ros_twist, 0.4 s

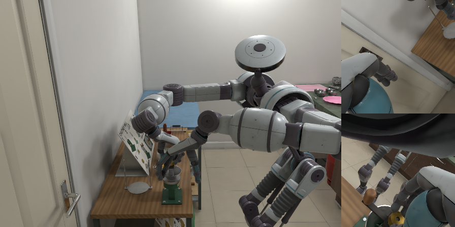R 632 162 1007, -1 -1 -100, -100 -7 1, 22, tips 22 36 153, 34 78 154, 9 79 154. L 634 430 1078, 10 25 -96, -91 42 1, 119, tips 22 13 151, 30 -130 153, 6 -130 155. Base. Camera 791 1395 1683, -13 -93 -33, -99 15 -3

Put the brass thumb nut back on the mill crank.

right_twist: {linear: {x: -0.002, y: -0.001, z: -0.003}, angular: {x: -0.01, y: -0.02, z: -1.49}}
right_gripper: {position: 0.007}
right_thumb: {thumb_x: 0.000, thumb_y: 0.000, thumb_z: 0.000}
right_index: {index_x: 0.000, index_y: 0.000, index_z: 0.000}
right_middle: {middle_x: 0.000, middle_y: 0.000, middle_z: 0.000}
left_twist: {linear: {x: 0.000, y: 0.000, z: 0.000}, angular: {x: 0.00, y: 0.00, z: 0.00}}
left_gripper: {position: 0.118}
left_thumb: {thumb_x: 0.000, thumb_y: 0.000, thumb_z: 0.000}
left_index: {index_x: 0.000, index_y: 0.000, index_z: 0.000}
left_middle: {middle_x: 0.000, middle_y: 0.000, middle_z: 0.000}
cmd_vel: {linear: {x: 0.000, y: 0.000}, angular: {z: 0.000}}
